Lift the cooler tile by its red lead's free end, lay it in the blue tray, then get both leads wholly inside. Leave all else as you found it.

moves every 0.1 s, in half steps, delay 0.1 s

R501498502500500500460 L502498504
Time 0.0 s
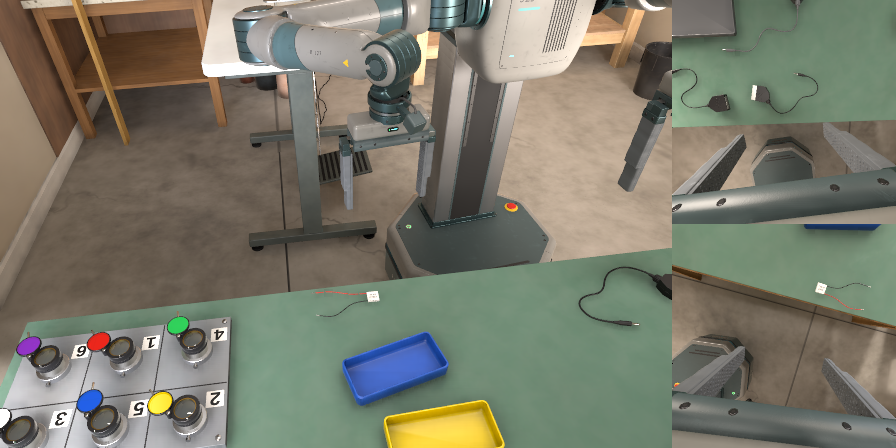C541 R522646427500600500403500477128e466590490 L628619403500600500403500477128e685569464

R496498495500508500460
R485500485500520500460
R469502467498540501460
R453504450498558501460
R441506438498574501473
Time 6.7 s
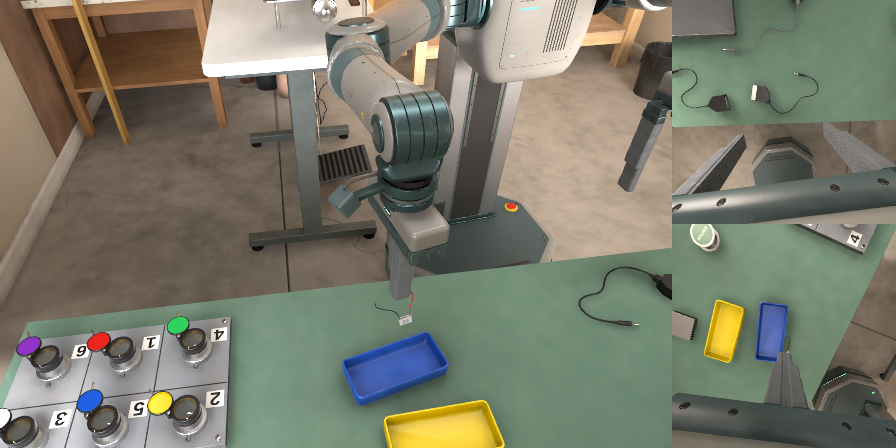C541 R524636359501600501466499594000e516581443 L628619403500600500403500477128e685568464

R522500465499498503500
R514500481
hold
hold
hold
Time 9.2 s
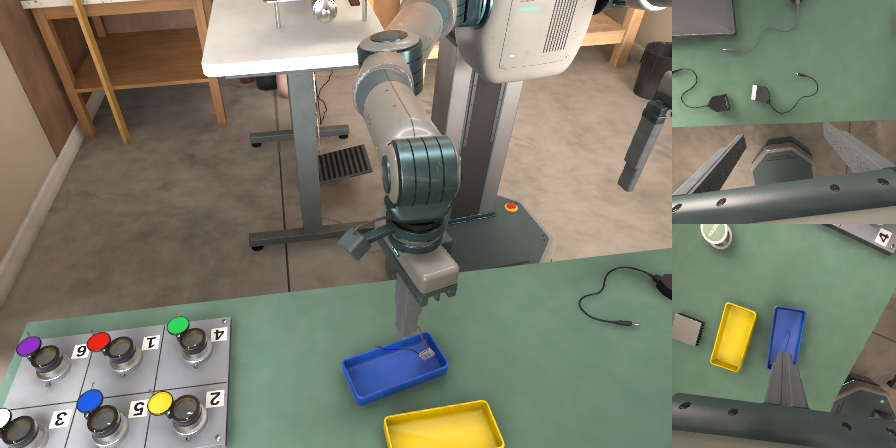C541 R522647353500600498464502593000e523586440 L628619403500600500403500477128e685568464

R448544485486500504500
R456546488488500503500
R463548489
R474548494493500503500
R481546495
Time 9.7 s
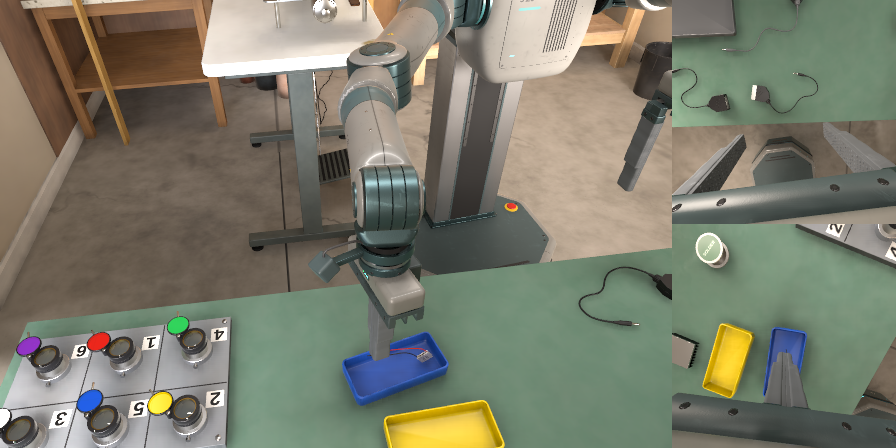C541 R514656349498600491464507593000e520592441 L628619403500600500403500477128e685568464

R487542499
R490538502496500502500
R495534504
R496532506
R495528509
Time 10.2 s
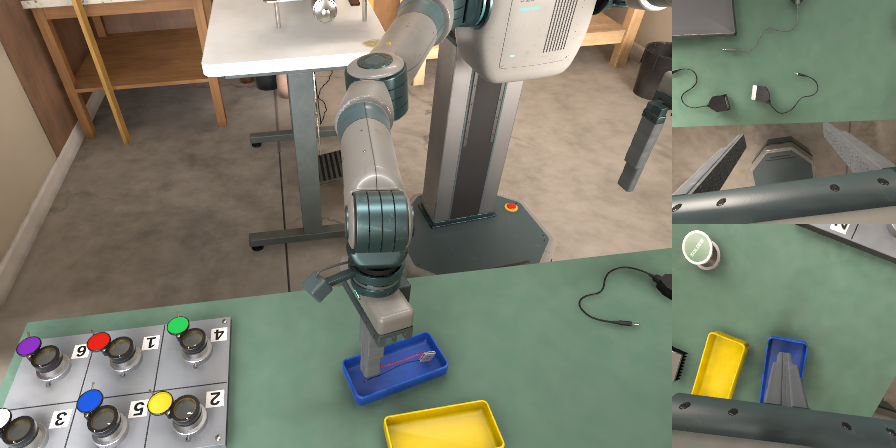C541 R511664348497599489464509593000e518596442 L628619403500600500403500477128e685568464

R495524513502500499500e510512498
R495520519504500498500e508506494
R496514521506500498500
R497506519
hold
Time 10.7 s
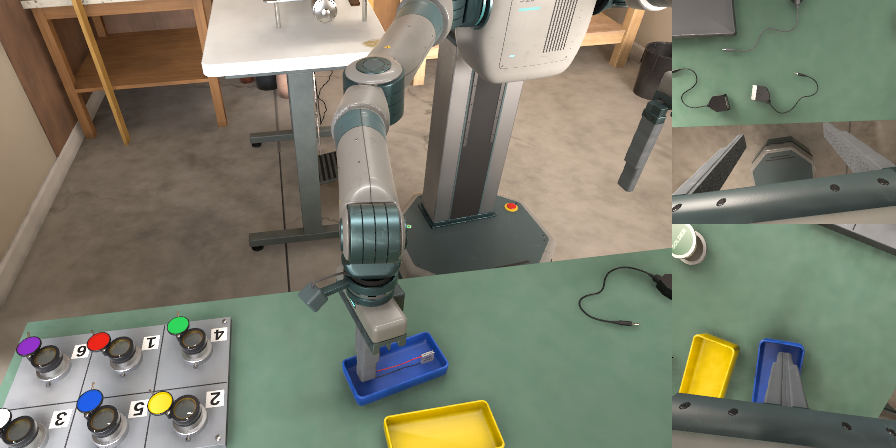C541 R510669351498600491464507593000e517597442 L628619403500600500403500477128e685568464

hold
hold
hold
hold
hold
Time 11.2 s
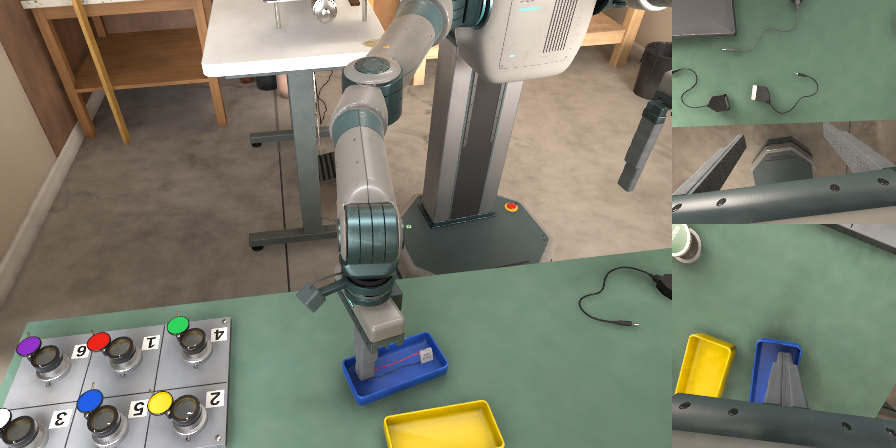C541 R510669351498600492464507593000e517597442 L628619403500600500403500477128e685568464

hold
hold
hold
hold
hold
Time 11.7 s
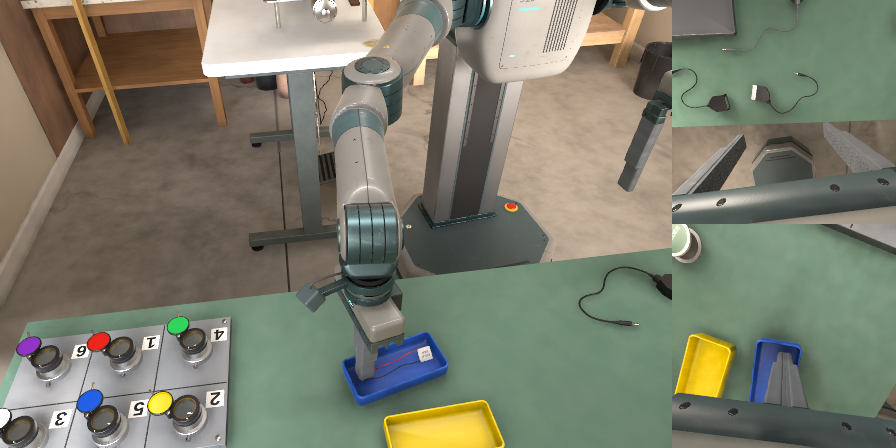C541 R510669351498600492464507593000e517597442 L628619403500600500403500477128e685568464

hold
hold
hold
hold
hold
